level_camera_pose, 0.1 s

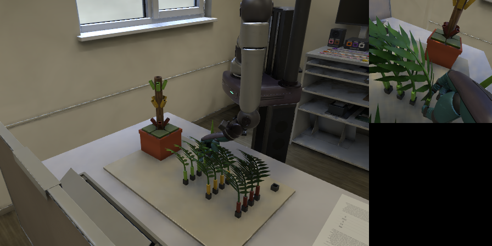R 76 617 904, -25 93 -26, -71 0 70, 10, tips 15 29 124, 15 65 125, 7 43 75, -10 40 66, -21 39 60. Base. Camera 673, 0 45 89, 100 1 0
R519654476475593474429500570010t500500500i500500500m500500500r500500500l500500500 B500500500

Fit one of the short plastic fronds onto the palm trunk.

R519654476474593474429500570002t500506500i500496500
